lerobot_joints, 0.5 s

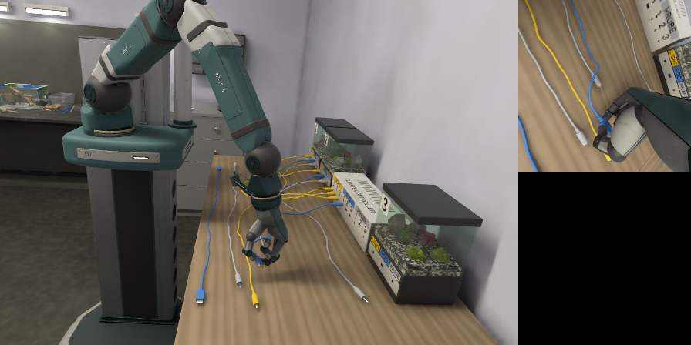R joints -56 45 102 21 -60, 360 409 38, 36 -40 -84, -29 81 -51, 2, tips 17 34 106, 19 57 110, 7 45 63. Torso joints 659. Base. Camera 986 368 491, -93 5 -35, 2 100 8
{"j1.pos": -56.2, "j2.pos": 45.4, "j3.pos": 102.3, "j4.pos": 20.7, "j5.pos": -60.3, "grip.pos": 2, "thumb_x.pos": 17.3, "thumb_y.pos": 33.8, "thumb_z.pos": 106.1, "index_x.pos": 18.5, "index_y.pos": 56.9, "index_z.pos": 109.7, "middle_x.pos": 6.6, "middle_y.pos": 44.7, "middle_z.pos": 63.1, "t1.pos": 659.2, "forward.pos": 0.0, "left.pos": 0.0, "turn_left.pos": 0.0}

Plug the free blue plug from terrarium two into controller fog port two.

{"j1.pos": -61.8, "j2.pos": 42.7, "j3.pos": 108.0, "j4.pos": 23.2, "j5.pos": -91.1, "grip.pos": 0, "thumb_x.pos": 19.3, "thumb_y.pos": 53.7, "thumb_z.pos": 93.9, "index_x.pos": 24.4, "index_y.pos": 30.9, "index_z.pos": 87.7, "middle_x.pos": 6.6, "middle_y.pos": 44.3, "middle_z.pos": 63.4, "t1.pos": 659.2, "forward.pos": 0.0, "left.pos": 0.0, "turn_left.pos": 0.0}
